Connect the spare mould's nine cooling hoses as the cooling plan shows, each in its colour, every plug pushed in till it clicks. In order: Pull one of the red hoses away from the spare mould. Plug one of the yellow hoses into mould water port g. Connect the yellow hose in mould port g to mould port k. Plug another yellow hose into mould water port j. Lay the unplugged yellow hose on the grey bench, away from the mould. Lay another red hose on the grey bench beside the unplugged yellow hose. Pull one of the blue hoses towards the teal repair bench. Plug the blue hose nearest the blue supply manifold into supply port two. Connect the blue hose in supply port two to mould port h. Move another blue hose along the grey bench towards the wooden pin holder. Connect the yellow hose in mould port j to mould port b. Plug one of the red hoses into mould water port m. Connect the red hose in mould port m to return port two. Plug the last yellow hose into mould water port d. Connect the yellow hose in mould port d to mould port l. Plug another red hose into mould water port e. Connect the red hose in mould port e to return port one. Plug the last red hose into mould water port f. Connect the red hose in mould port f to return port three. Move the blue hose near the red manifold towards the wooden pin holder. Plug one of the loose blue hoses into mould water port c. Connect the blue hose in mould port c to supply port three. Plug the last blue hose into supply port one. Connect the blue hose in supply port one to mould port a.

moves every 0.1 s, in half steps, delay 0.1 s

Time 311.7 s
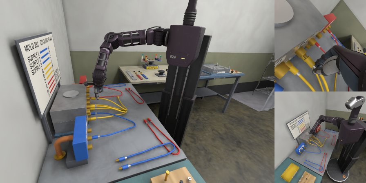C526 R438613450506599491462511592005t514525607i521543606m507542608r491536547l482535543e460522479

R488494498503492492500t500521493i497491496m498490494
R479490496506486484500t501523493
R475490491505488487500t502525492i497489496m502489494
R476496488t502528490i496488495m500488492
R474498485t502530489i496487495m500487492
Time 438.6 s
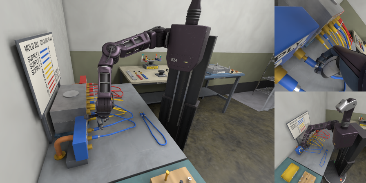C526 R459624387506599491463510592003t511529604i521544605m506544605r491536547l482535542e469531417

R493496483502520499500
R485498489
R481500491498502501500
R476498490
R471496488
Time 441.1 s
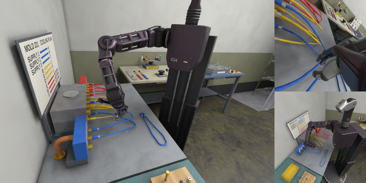C526 R483617404497600493533508594027t513520604i520559605m505558605r492534556l482533550e463524425

R603500570511566500500e484522556
R601500571510566498500e488542574
R598504570509564496500
R592514564508560494500
R579534554508550492500
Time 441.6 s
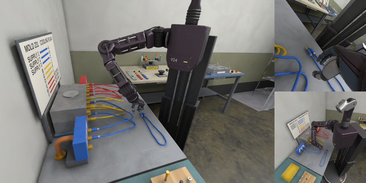C526 R509618422496600503580501560027t513520604i520559605m505558605r492534556l482533550e460531440

R558550541508540492500
R539552527507528491500
R524542516503516492500
R512524508
R505510502500502500500
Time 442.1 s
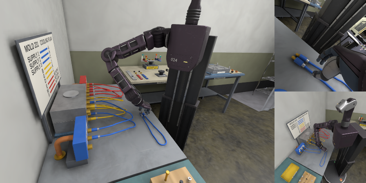C526 R520629431504600509593493536027t513520604i520559605m505558605r492534556l482533550e462542447

hold
hold
R496514510500498500500t500504500i500496500m500497500
R491530519502496499500t500506499i499497499m500497499r500500499
R492534516t500503500i500497500m500497500r500500499
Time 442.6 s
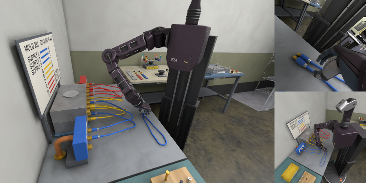C526 R520632432504600509593493537023t513521604i520557605m505557605r492534556l482533550e463543447

R498530505t500507498i500497499m500497499
R501526502t500500501i500499501m500499501r500500501
R502522499t500502500i499500500m500499500
R504512500t500498500i500502500m500501500
R508502503t500497500i500503500m500503500
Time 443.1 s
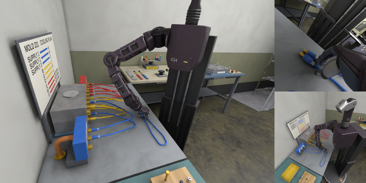C526 R519639434504599510592492538017t513526604i519554605m505554605r492534556l482533550e465548447

R505500511t500494500i501504500m500504500
R498504516t500495501
R496504512
hold
hold
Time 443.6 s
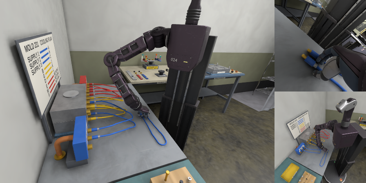C526 R519640436504599510592493538025t512521604i520558605m505558605r492534556l482533550e465548449

hold
R500502500
R503504501t500506500i500496500m500496500
R503504501
Ri500496500m500495500
Rt500507499i500496500m500495500
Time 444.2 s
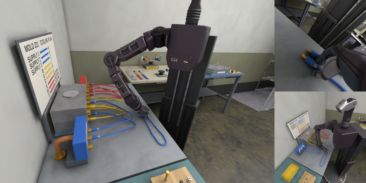C526 R519640436504599509592493538022t512522605i520556605m505556605r492534556l482533550e465548449

Ri500496500m500495500
Rt500506499i500496500m500495500
R503504501t500504500i500496500m500495500
Rt500503500i500496500m500495500
Rt500504500i500495500m500495500
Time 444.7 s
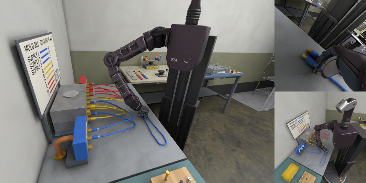C526 R519640436504599510592493538009t513528604i520550605m505548605r492534556l482533550e465548449

Rt500499500i499500500m500495500
Rm500494500
Rm500494499
Ri500501500m500493499
Rt500508498i500497499m500497498r500500499
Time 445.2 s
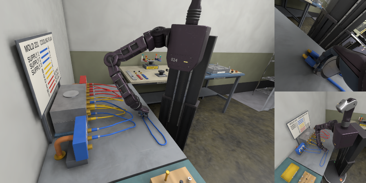C526 R519640437504599510592493538009t513526605i520549605m505544606r492534556l482533550e465548449

Rt501517495i499492498m499493496r500500498l501500498
Rt502526490i498488496m498490493r500500497
Rt503526490i498490496m498488493
R502502499i498490496r500500498l501500498
R503496501501500502500t502526489m496487493r500500498
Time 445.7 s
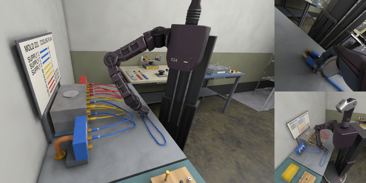C526 R519640436504599510592493538006t514527605i519546605m508544606r492534553l482533548e465548449

R503476501500500506500r500500498l500500498e492488508
R502450499502500510500t501523491i499491496m496488494r500500498l500500498e485474515
R502422495502498514500t500516495i499494498m497491496r500500498
R497408493501494519500t500514496i499495498m497492496r500500498l500500498
R475418476499482518500t500516495m497491496r500500498l500501498
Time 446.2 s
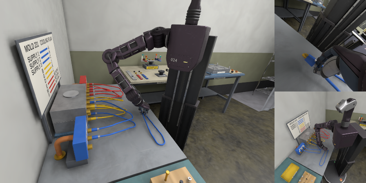C526 R518630436497599510592499538006t514527605i520546605m508544606r492533551l482533545e462542451

R450438458494466516500t501518494i499493498m498490495r500501498
R431464444491456510500t501520493i499492497m498489494
R424482436490450506500t502523491i499491496m498488493l500501499
R421492431491446504500t502525490i498490496m498486493r500501499e500472454
R426494427493446503500t503527489i497490496m499485492e503476451
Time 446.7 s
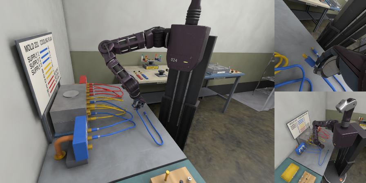C526 R504616425483599500576513564006t512527605i520546605m505544606r492534548l482534543e459531446

R432494420494446502500i497490496l500501500e509476438
R439496417496448502500i498489495r499501499e514480434
R445498410496446502500e520490433
R451500408498446501500t502528488e525494431
R458500405500446500500r500501500e533490423
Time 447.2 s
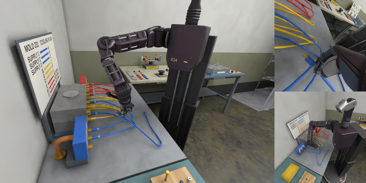C526 R486615403486598487536517592005t513527605i520545605m506544607r491535547l482535543e461526430

R466498402498444501500e541484416
R476498395498442501500e548490417
R483500397498444501500e551504429
R486504400496446500500
R486512410493450494500
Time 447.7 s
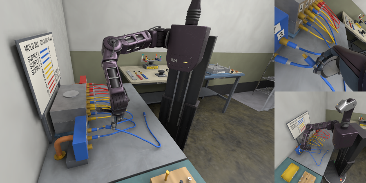C526 R477615377495598482487517598005t513527605i521545605m506544607r491536547l482535543e473524409

R484530440488464486500
R479544470483480479500
R476536488485492485500
R481520495492498492500
R492508497
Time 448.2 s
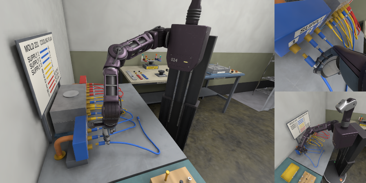C526 R472622362513596473463530588005t513527605i521545605m506544607r491536547l482535543e478532405

Rt501521493i497493498m498488494
R503500501t500515496i498496499m499491496
Rt500515495i498495498
Rt499516495i499493498m497490495
hold
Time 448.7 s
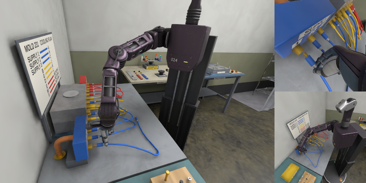C526 R470623361514595472464531588006t514527606i520546606m507543607r491536547l482535543e478533406

Rt500517495
hold
R504498498
R503496492
R501496491
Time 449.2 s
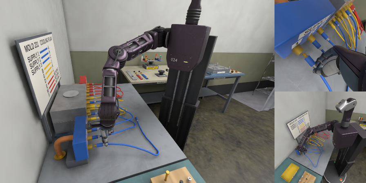C526 R470623361514595472464531588006t514527606i521546606m508543607r491536547l482535543e478533405

R498498494
R495498498
R492498497
R493498499
hold
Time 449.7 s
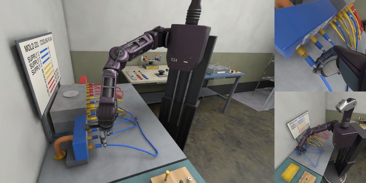C526 R469623360514595472464531588006t514527606i521546606m508543607r491536547l482535543e480534404

Rt500519494i498493497m497489494
Rt500521493i498491497m497488494
Rt500523492i497490496m496487493
R494498500500494500500t501527489i497489495m497485491
R485498500500484500500t502525491i498490496m501487493
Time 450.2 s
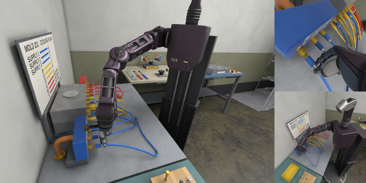C526 R468623360514595472464531588005t512527606i520545606m503542607r491536547l482535543e480534404

R475498497500482500500t502527489i498489495m498486491
R472498494t502529488i497488495m498485491
R472498490t502530487
R469498489499500503500
R469500489i498487494
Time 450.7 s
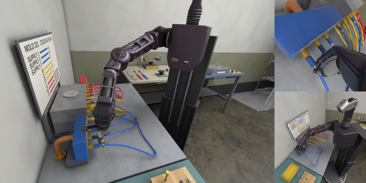C526 R466623360518595474456531584005t513526606i519545606m506542607r491536547l482535543e481536404

R469500489
hold
R470498491
hold
hold
R472496494
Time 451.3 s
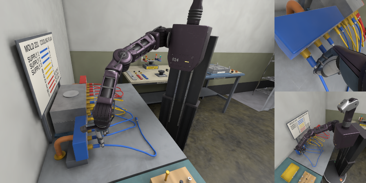C526 R466623359518595475455531584005t513526606i518545605m506541607r491536547l482535543e482537404

R471496499
R469498498
R469498493
hold
hold
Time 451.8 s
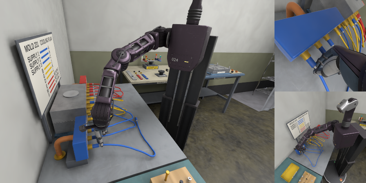C526 R465623360518595474455531584005t513526606i519544605m506541607r491536547l482535543e481536404

R482498494499502503500t503531487i498488495
R490498496500500500500t502523491i499494497m499493494r500500501l500500501
R497498499t501507497i501505500m500507498r500499502l501498504
R504498500t500495499i502513500m500516499r500498507
Rt500493499i502513500m499516499r500499504l501498506
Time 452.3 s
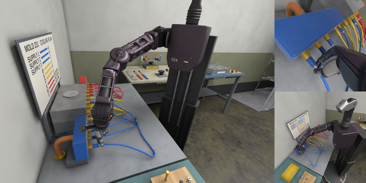C526 R465623360519595475455531583007t512527605i519547605m506545605r491536549l482534545e480535405

R503496503t501491499i501512500l500499504
R502486506t500495500i500505500m500505500r500500502
R503476512501504502500t500499500i500501500m500501500
R513470527506518504500i500499500
R529472544511536506500r500500501
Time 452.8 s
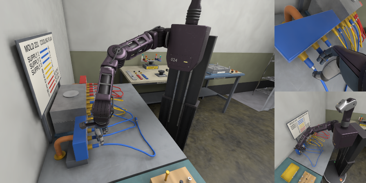C526 R465620362517595475457530585028t512519604i520560605m505559605r492534554l482533550e477532406

R550484562514556507500i500499500
R563496573514570507500r500500501
R569500577513576505500e477492529
R572500580514580503500r500499501e476494532
R572500580513580501500
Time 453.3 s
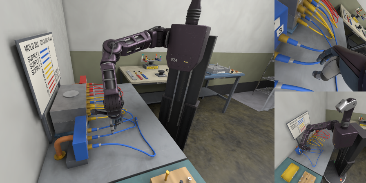C526 R478617379498598481509519598027t512520604i520559605m505559605r492534555l482533550e471527412

R572500578514580498500
R569500577514580496500
R570500579513580495500
R570502579512580493500
R568506576511578491500
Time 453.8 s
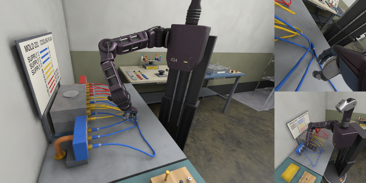C526 R496617400492600497572508569027t512520604i520559605m505559605r492533556l482533550e464528425

R561526568512570488500e484520565
R551542559512558486500
R535548542507542486500
R521542524504526490500
R511526511502512495500
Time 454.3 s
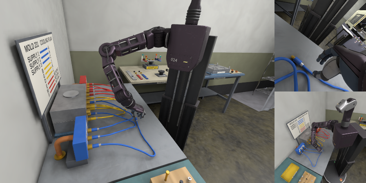C526 R509626415503600508597495524027t512520604i520559605m505559605r492533556l482533550e461535440

hold
hold
hold
R502508510500498500500t500501500m500499500
R502518521
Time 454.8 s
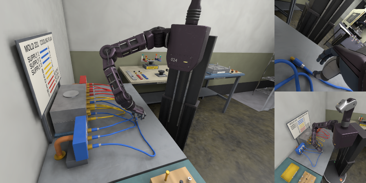C526 R509628416505600508598493521027t512520604i520559605m505559605r492533556l482533550e461537442

R500526532500496500500
R500532537500496500500
R503536527
R502532510
R503524501
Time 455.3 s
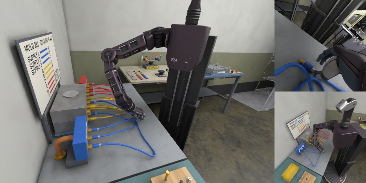C526 R509636423505599509597493523025t513521604i520559605m505558605r492533556l482533550e463542444

R504516498t500499500m500501500
R502510495
R501506493
hold
hold
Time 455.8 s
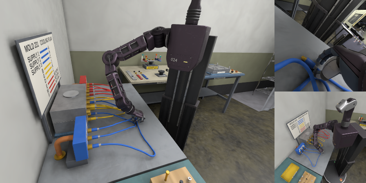C526 R510639423505599509597493523026t514521604i520559605m505559605r492533556l482533550e464545443

R501502497
Rt498499500
hold
R501502497t497498501
R499504498t498503500i500495500m500495500
Rt498504500
R501504497t498504500i500495500m500495500
R503504497502498499500t498504500i500495500m500495500
R504504498t498504500i500495500m500495500
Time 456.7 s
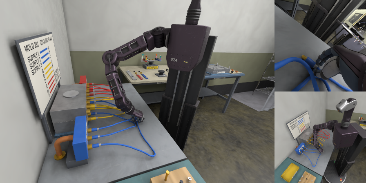C526 R509640422505600508597494523018t514523605i520554605m505554605r492533556l482533550e464545443

Rt498505500i500495500m500495500
Rt499505500i500495500m500495500
Rt499505500i500495500m500495500
Rt499501500i500499500m500495500
Rm500494499
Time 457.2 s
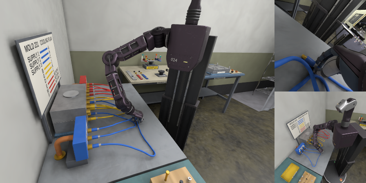C526 R509640422505599509597493524009t514527605i521548606m505547606r492533556l482533550e464545443

Ri499500499m500494499
Rt499501499m500494499
Rm500494499
Rt500509498i499496499m500497498
Rt501519494i499492497m499494496r500500498l500500498
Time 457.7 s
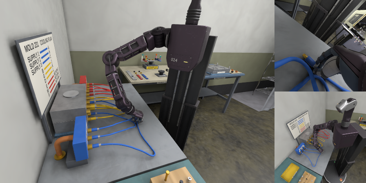C526 R509640422505599509597493524008t514525605i520548605m506542606r492533556l482533550e465545443

Rt502528490i498489496m498490494l501500498
Rt502528488i498489495m498488493r500500497
Rm498488493l501501498
R503496501i498489495r500500498
R503474501501500502500r500500498l500500498
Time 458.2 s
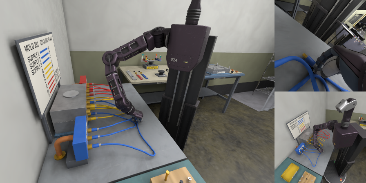C526 R509640422505599509597493524006t514527605i520546605m507543606r492533553l483533547e465545443

R502448499502500506500t502524491i498491497m500489494r500500498l500500498e481464512
R504420498504500509500t501517494i498494498m501492496r500500498e475448519
R502402499505500511500t501515496i498495499m502493497r500500498l500500498e475442528
R492394501503492512500t502516495r500500498l500501498e478444531
R477402503500480511500t501519494i499493497m500491495r500501498
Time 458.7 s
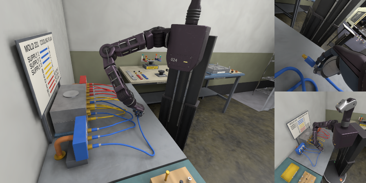C526 R509624422499599511597498524006t513527605i520546605m505544606r492533550l482533545e460535446

R450426504497462508500t501521492i498490496m499489494
R424456506495446504500t501524491i498489496m498488494l500501499
R414476506494438502500t501526489i497489495m496488493r500501499
R413486504496436500500t501528488i497487495m496486492e496472495
R418492500497434499500e498474484
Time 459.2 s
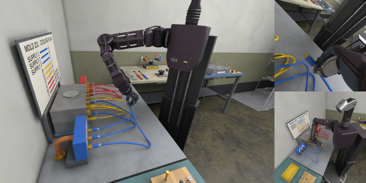C526 R494607423490599504582506557006t514527605i520546606m507544606r492534548l482535543e456523452

R422494494497434499500r499501499e499478481
R428498489498434501500e500482478
R434498486500434500500e502480464
R439498484500434500500r500501500e503482466
R445498482501434502500e504488472
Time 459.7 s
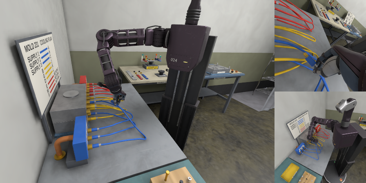C526 R473606422491600496536507593005t514527605i520546606m506543606r491536547l482535542e456517446

R453500481501436502500e503490477
R457500481500434500500
R464502480500434500500
R467506479499436498500
R471524482501454491500
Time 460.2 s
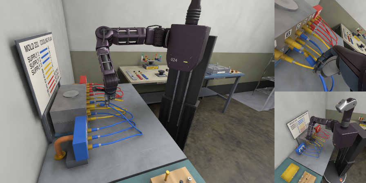C526 R460606416495600491477507597005t514527605i520546606m506543606r491536547l482535542e457514441

R472540484500474485500
R475534487499488487500
R480518489
R491504495500500500500
hold
